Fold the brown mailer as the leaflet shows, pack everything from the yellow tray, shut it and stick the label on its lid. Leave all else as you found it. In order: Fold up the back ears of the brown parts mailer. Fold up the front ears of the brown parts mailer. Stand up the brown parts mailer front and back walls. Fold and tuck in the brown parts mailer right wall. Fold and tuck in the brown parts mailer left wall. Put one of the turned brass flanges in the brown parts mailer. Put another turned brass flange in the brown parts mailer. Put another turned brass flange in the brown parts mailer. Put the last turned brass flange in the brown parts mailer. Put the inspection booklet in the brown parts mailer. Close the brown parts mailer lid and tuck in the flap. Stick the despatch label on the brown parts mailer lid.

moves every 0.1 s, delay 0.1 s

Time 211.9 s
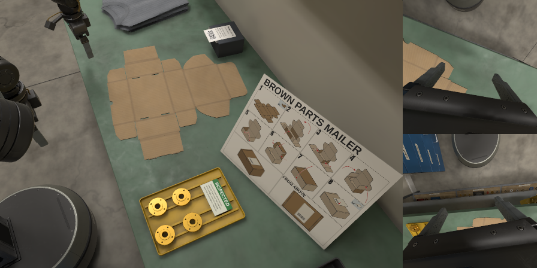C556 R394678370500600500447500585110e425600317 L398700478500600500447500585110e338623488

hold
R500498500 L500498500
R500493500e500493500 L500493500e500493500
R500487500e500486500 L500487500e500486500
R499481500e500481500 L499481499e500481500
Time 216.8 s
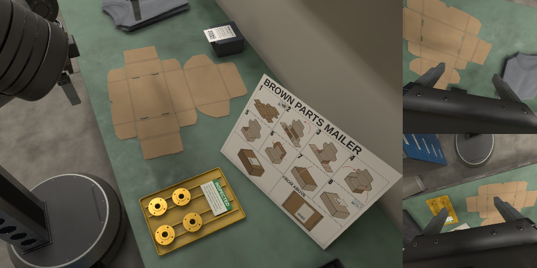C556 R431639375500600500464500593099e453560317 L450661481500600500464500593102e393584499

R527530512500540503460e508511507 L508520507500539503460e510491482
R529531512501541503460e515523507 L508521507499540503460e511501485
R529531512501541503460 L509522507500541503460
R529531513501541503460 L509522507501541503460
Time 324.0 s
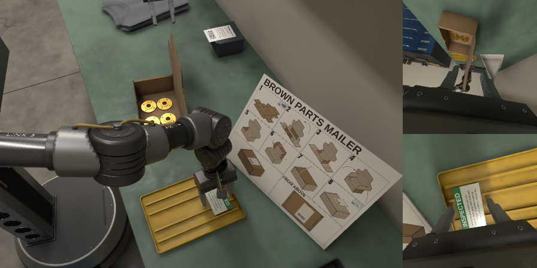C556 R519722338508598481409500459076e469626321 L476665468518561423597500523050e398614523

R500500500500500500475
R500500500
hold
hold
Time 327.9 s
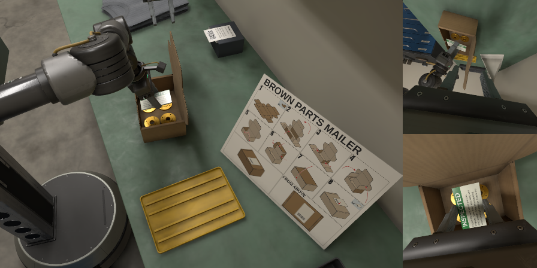C556 R470707420533594507523500403057e459610362 L476665469518561423597500523050e398614523

R500536498
R500525499500499499514
R500513499500499499510
hold
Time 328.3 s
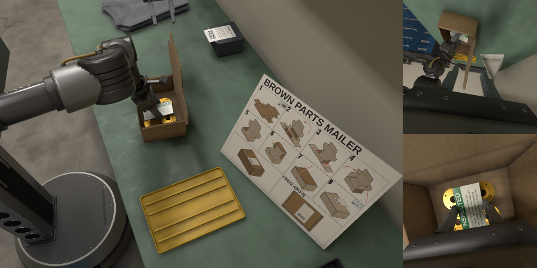C556 R470720419534594508524500403065e457620365 L476665468518561423597500523050e398614523

R500500499
R500496500
R500477500
R500456500
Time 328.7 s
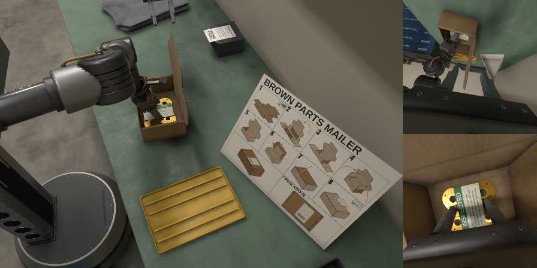C556 R470720419534594508524500403067e457621365 L476666468518561423597500523050e398614523

R500445500
R500447499
R500466499
hold
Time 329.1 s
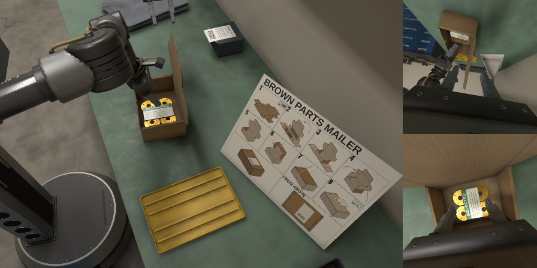C556 R470698419534593508524500403067e459607362 L476665468518561423597500523050e398614523

R500499500
hold
R500500498501502502495 L500500499500500500494
R502498486507511511500 L501501494
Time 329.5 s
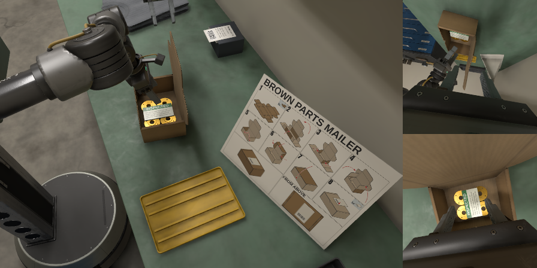C556 R470697419534594508524500403067e458605362 L476666468518561423597500523050e398614523

R505496473513520520500e523505444 L502503489
R509494466516525525500 L504505485
R508494466516525527500 L505505484
R507493467516525527500 L503506486
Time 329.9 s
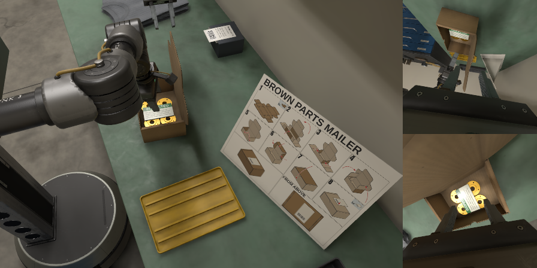C556 R472695409510598519493520402062e466607342 L477667464518561423597500523044e399615522

R507492469517526527500 L502505488
R507491470517526526500 L502505489
R509490469516525526500 L503504487
R510490469516525526500 L503504486
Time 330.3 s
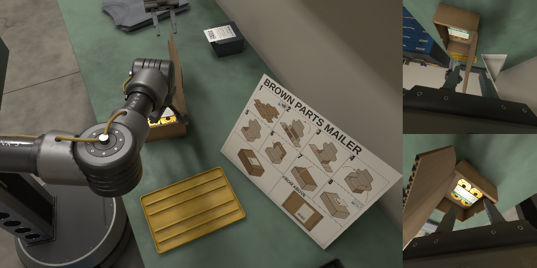C556 R475692396485589543448530420062e469616312 L479669459518561423597500523044e401618521

R511490469517525526500 L503505486
R511490469517526527500 L503505487
R512489470516525526500 L503505487500500500492
R516490473515523524500 L504506486
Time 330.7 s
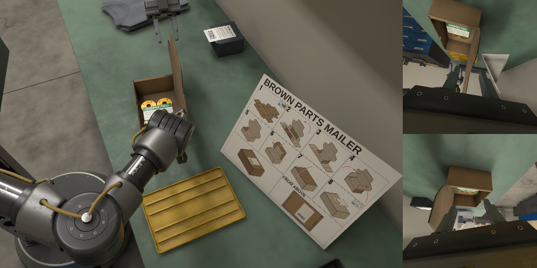C556 R480687383476568569414518452062e462628286 L480671453518561423597500523044e404620519

R523491477513520521500 L504508482
R538494488509513514500e498507499 L506512475
R552498501504506506500e516494528 L507515470500499500464
R561502513e526487553 L506511481
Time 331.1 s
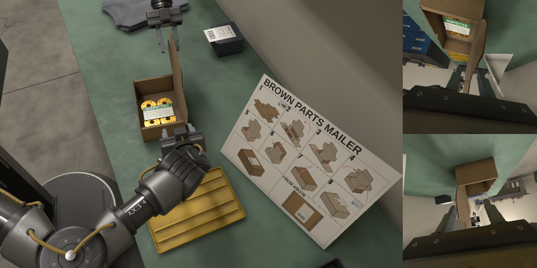C556 R493684375479550584403500476062e456635276 L482675444518562423597500523029e407623515

R559504521e527483566 L503505494
R533502533
R502500539
R480501527
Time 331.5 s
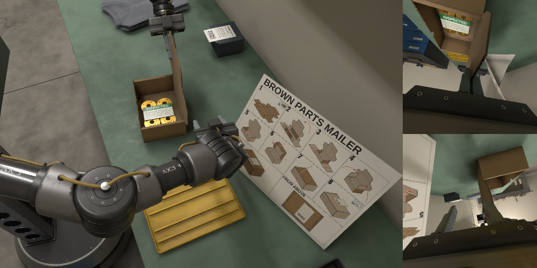C556 R511685385479550584403499476062e466630299 L484677440518561423597501524003e410625513

R472500510
R469500503
R469500507
R472500514
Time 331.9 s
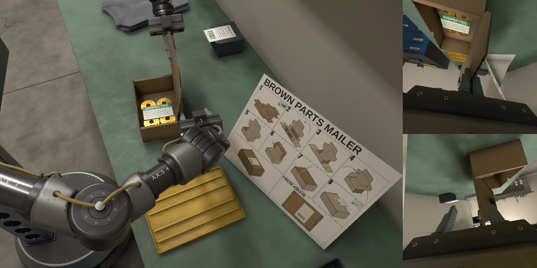C556 R500685390480550584403500477062e464634294 L483677440518562423597500523003e410625513

R476499519
R482500522
R488500523
R494500524 L501500500500499499500
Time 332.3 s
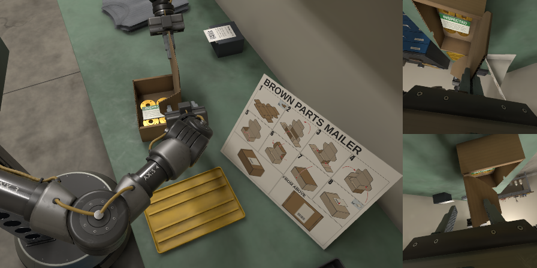C556 R491685399480550584403500477062e463639293 L483677440517562423597501523003e410625513

R498500524501500500460
R500500522501500500460
R500500517500500500460
R500500510500500500460
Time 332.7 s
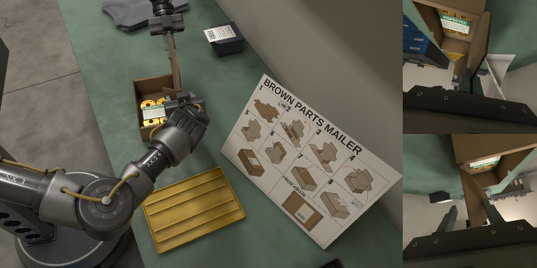C556 R490685407479550584403500476052e464640299 L483677441518562423597500523003e410625513

R501500503500501500460
R501500500500501500469
hold
hold
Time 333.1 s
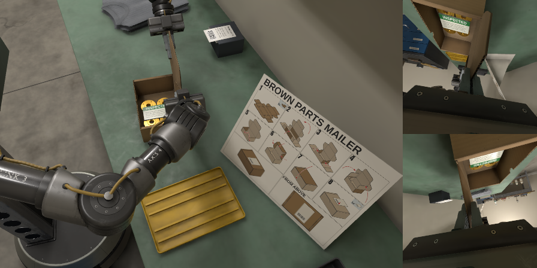C556 R490685409480550584403500476008e464640301 L483677440519561423597500523003e410625513

L499500500500500500521
hold
hold
L500499500
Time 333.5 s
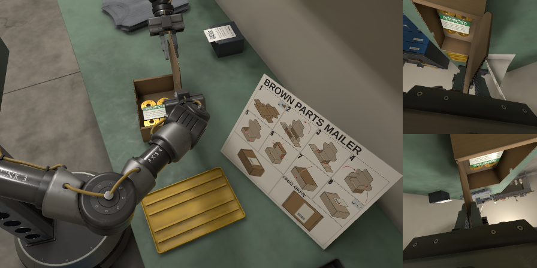C556 R490685409479550584403500476008e464640301 L483678440518561423597500523024e410625513

L500500504499500500539
L495504522497500500500
L490509542495500499500
R500500500 L487512554493499498500
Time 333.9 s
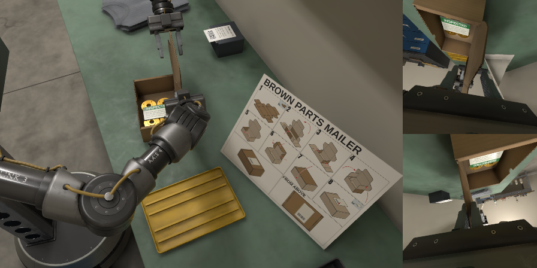C556 R490685409480550584403500476008e464640301 L482679446518559422597500523059e408626515

L488513555493500498500
L496511547494500499500
L508510538495500499500
L526509524
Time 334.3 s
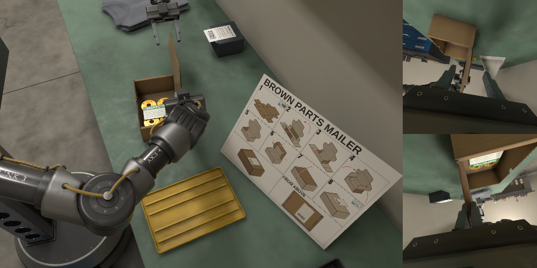C556 R490685409480550584403500477007e464640301 L479683468520551416597500524063e400628521

L538506510
L532501485
L517500466
L495500466
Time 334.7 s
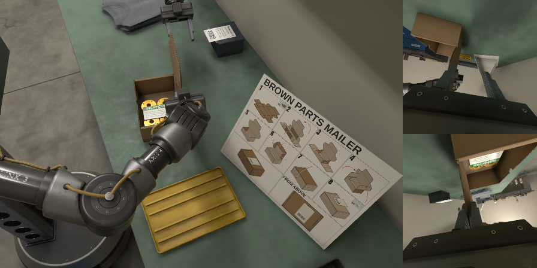C556 R490685409479550584403500476007e464640301 L491686468520550416597500523063e413627509

L479499478e476508523
L474499484
L475499481
L481499475
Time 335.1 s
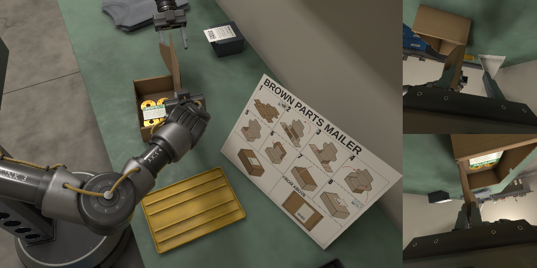C556 R490685409479550584403500476007e464640301 L483686459521550416597500524062e406631515

L487499472
L493499472
L499499474
L505500475
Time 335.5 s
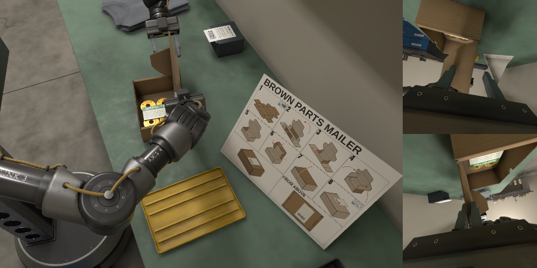C556 R490685409479550584403500475008e464640301 L479685448521550416597500524062e402635518

L509500477499501500460
L510500480499500500460
L508500484500500500460
L505500492500500500460
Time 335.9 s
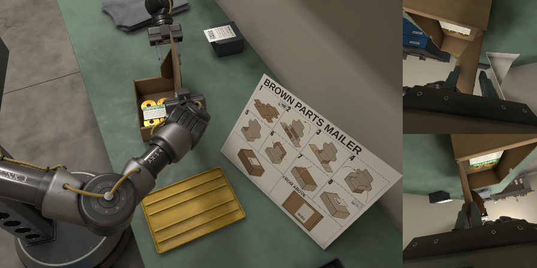C556 R490685408480550584403500477007e464640301 L482685439520550416597500523037e406636514

L502500497500500500470
hold
hold
L500500499500499500500
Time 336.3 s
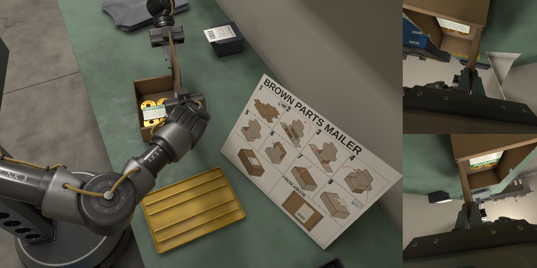C556 R490685409479550584403500476007e464640301 L483685438519550415597500522008e408636512

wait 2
R497500500500501500540
R493500499500501500540
R491500498500501500540
R494499494500501500538
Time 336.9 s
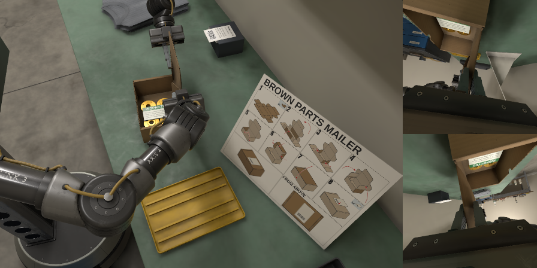C556 R489685408479550584403500476024e464640300 L483685438519550415597500522007e408636512

R500498483
R505497472499500500517
R507494468496500499500 L499500499501499497500
R506491471490501496500e501475484 L496501498502499494500
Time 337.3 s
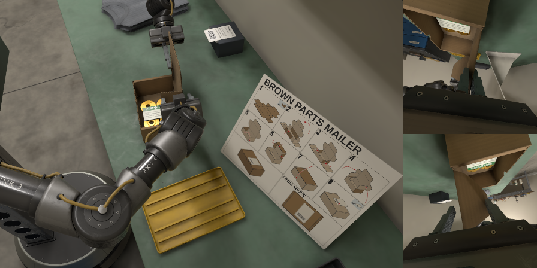C556 R488685402480551584403500477070e462640294 L483685438520550415597500523007e408637512

R501484482480502492500e509459499 L491503498503499487500
R497478493470502488500e515443520 L487506498504500482500
R494474501463503486500 L485508498505500479500
R494472502461504485500 L485509499505500477500e473511516
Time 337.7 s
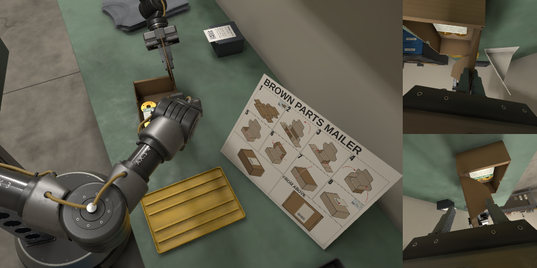C556 R489679393488572568403505478070e465624293 L480686437529549418596482523007e401639517

R492472504462503485500e503421573 L485510499505499478500
R490474508465503486500e490416582 L486510499505499479500
R482480516472503489500e480429580 L487509499505500482500
R474488525481502492500e474447574 L489508500504500484500
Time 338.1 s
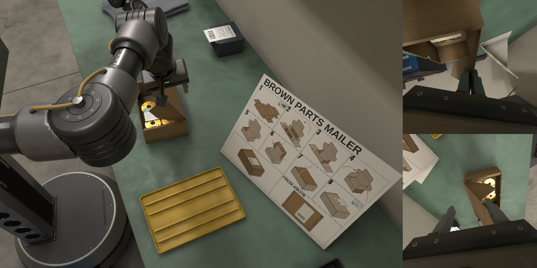C556 R485667395509597523403514478070e467592321 L474688435545543422584450521007e391644523

R466498534489501496500e474465563 L491507499503500486500
R461506538e479485553 L493507498503500488500
R464516531 L495505498502501492500
R471525519500499500500 L497504499501501496500
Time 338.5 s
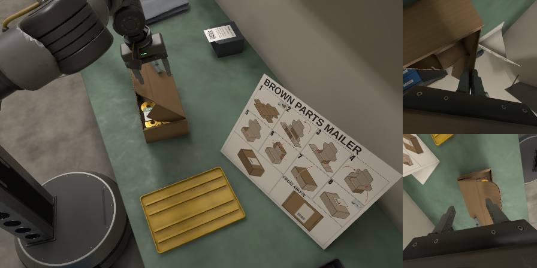C556 R472665408517598504404517477070e456577347 L470691435553537424572432518007e385648524

R481530507501499499500
R489532502501500498500
R498532501501500497500 L501499499499499500500
R505530502502500496500
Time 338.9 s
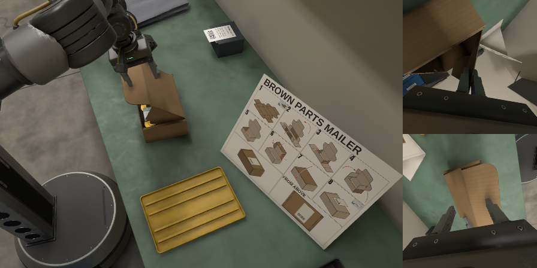C556 R463676413518598504405519477070e456584355 L469692435554536424569429515007e383649525

R512525503502500495500
R515521503502500494500
R514518503502501495500 L499501498500500497500
R510516502501501496500 L497503498501500494500
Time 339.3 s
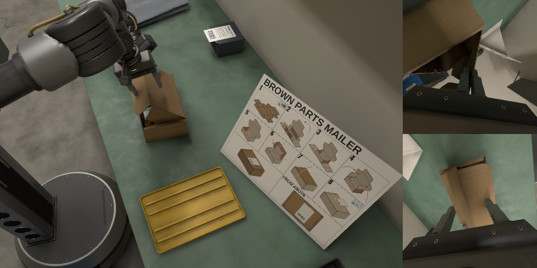C556 R466687414524597506406525477070e458591357 L469692435555536424568429516007e383650525

R505516500501500496500 L496506498502500490500
R502516500501500496500 L494507498502500487500
R500516499 L493508498502500486500
R499516499 L493509497503501486500
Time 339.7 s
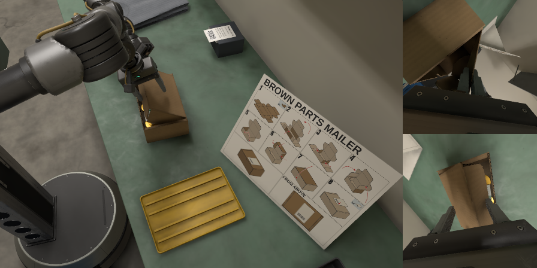C556 R468693414528596507407529477071e459596358 L468694434560530426557419514007e380654524

R498515499500500500500 L494509497503502487500
R497514499 L494509497502501488500
R498509499 L495506498501501492500
hold
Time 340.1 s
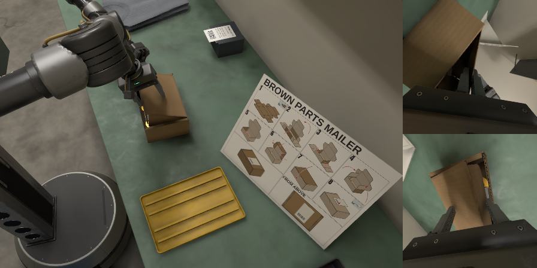C556 R466699414528596507407529477071e459600359 L467698434565521427540409510007e376659523

hold
hold
R491497498500500502500
R482495495499500505500 L497501498499501500515
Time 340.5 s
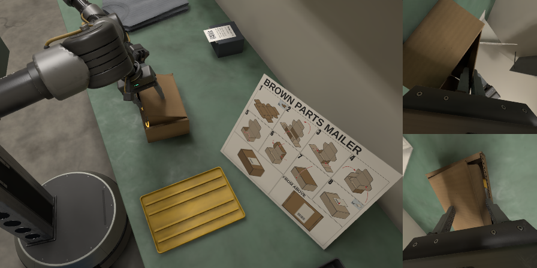C556 R466700414528596507407529477071e459601359 L466698434566520427538408509007e376660523

R484496496499500504497 L497503498
L496504501
L488500513
L478494526
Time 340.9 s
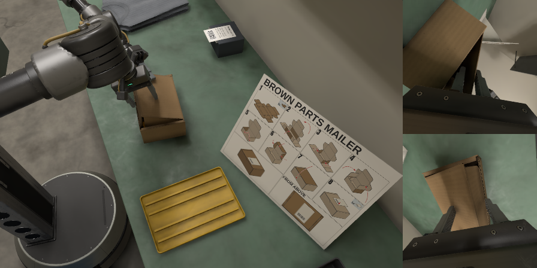C556 R461699412524597506406525477069e459600359 L464699434565520427538408509022e375661523

R499501500500500501500 L473490532500500501500
R498502500500500502500 L475489530499500504500
R497503500499500504500 L482485525498501508500e481473516
R497504499499500506500 L490481520497501512500e489471514
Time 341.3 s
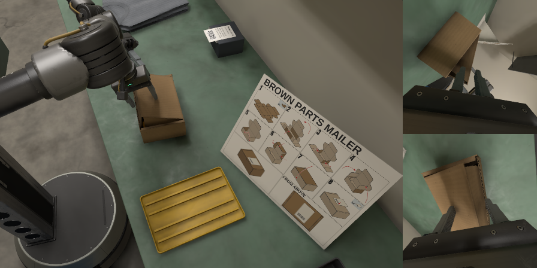C556 R460699412523597506405523477069e459600358 L454695447565522427542410510022e364653530

R496505499498500508500 L499479519496500518500e496471511
R495506499498500509500 L506477518495500522500e503473508
R495507499498500508500 L513474519494500524500e510473506
R496509498499500508500 L516476517494501525500
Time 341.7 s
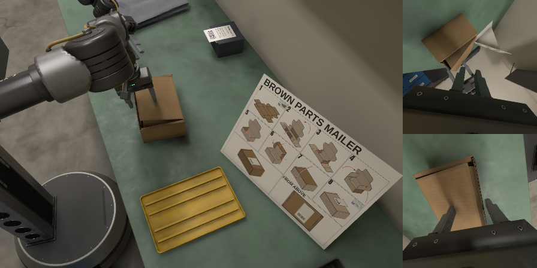C556 R459701412512599503403512477069e460602358 L454686455557533425564425516022e361641535

R497509499499500506500 L513482513496501519500
R499509499499500504500 L508490507498500511500
R499510499499500503500 L503496502
R499509499 L501498501500500501500
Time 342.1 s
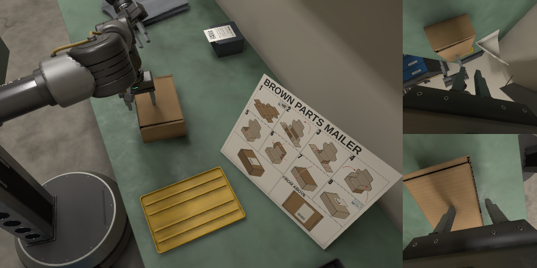C556 R458705412504600501403505476068e460606358 L459679459548541423580443519022e367635535

R499506499
R499501499 L500500499
R500487499
R500472499
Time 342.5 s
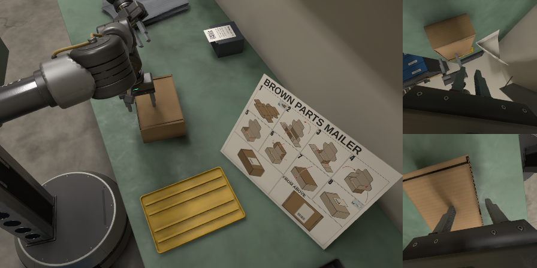C556 R457706412504600501403504477068e461607358 L459679459548541422580443519022e367634535

R500462500
R499463500e497472496
R499476500
R500492500
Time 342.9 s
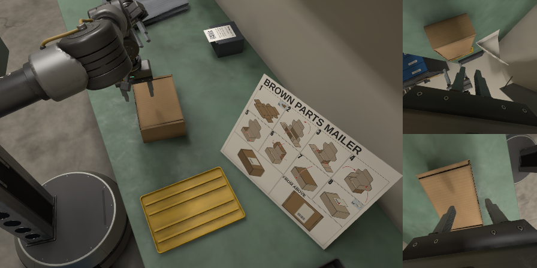C556 R458691412504600501403504477068e460598356 L459679459548541422580443519022e367634535

hold
hold
R509497486498482500462 L517502519504494493508
R518494473496465499500 L533505539508488486500
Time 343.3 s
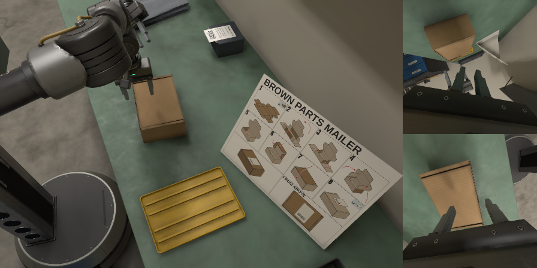C556 R458690411503600501403503474068e460596355 L460679460549541423579442519022e367634535

R523493467496458498500 L539506548510486483500
R523494467496457498500e501480480 L540506548511485483500
R524494468496457497500 L541505548512485484500
R523493468496457496500 L540506549512485484500
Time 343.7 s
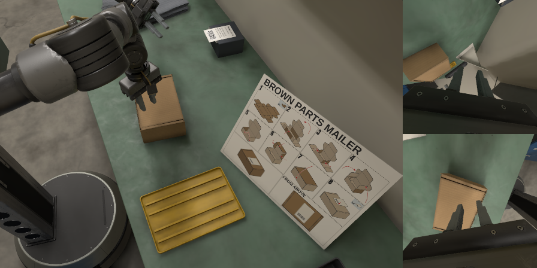C556 R468688398507600498436503423030e461589347 L476682480572537441559422523030e366637535

R523493468497456496500 L539505550513484484500
R524493468497456496500 L539506550515484486500e513511493
R524493469498457495500 L539505550516484487500e518510491
R522493472499460495500 L536505546515486488500
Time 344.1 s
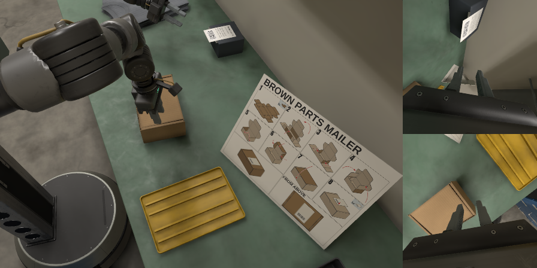C556 R477685385514599500494501400030e462582336 L492684501589529465536408516030e370642533

R513496482500474497500 L523503530510491492500
R504498493500490499500
R500500499 L500500503501498499500
hold
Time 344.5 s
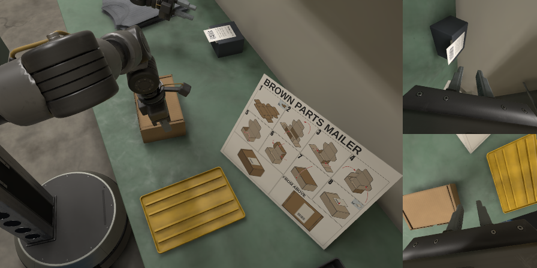C556 R482683378517598504525500403030e462579326 L500685511594524477527404508030e375645530

hold
L501499499
hold
L501499499
